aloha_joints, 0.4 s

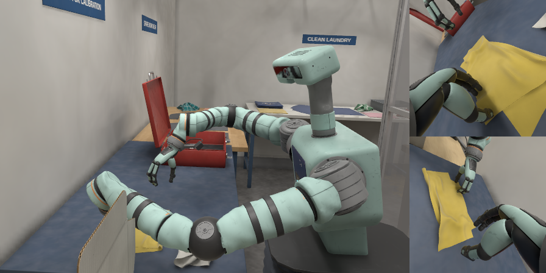R joints 88 68 -67 114 95 -69 54, 532 -129 105, 0 0 -100, 81 58 0, 43, tips 13 11 104, 18 67 105, 3 68 105. L joints 73 28 -32 59 114 -100 -27, 615 76 12, 0 -1 -100, -1 100 -1, 38, tips 12 -13 104, 18 -64 105, 3 -63 105. Torso joints 188. Base. Camera 357 1011 528, 4 -97 -23, -100 -5 4
[1.268, 0.489, -0.551, 1.027, 1.984, -1.749, -0.466, 0.47, 0.012, -0.013, 0.104, 0.018, -0.064, 0.105, 0.003, -0.063, 0.105, 1.544, 1.194, -1.164, 1.981, 1.651, -1.203, 0.938, 0.54, 0.013, 0.011, 0.104, 0.018, 0.067, 0.105, 0.003, 0.068, 0.105, 0.188, 0.000, 0.000, 0.000]

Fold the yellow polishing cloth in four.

[1.266, 0.488, -0.552, 1.023, 1.982, -1.748, -0.470, 0.33, 0.012, -0.019, 0.104, 0.018, -0.058, 0.105, 0.003, -0.056, 0.105, 1.545, 1.194, -1.164, 1.980, 1.651, -1.204, 0.938, 0.54, 0.013, 0.011, 0.104, 0.018, 0.067, 0.105, 0.003, 0.067, 0.105, 0.188, 0.000, 0.000, 0.000]
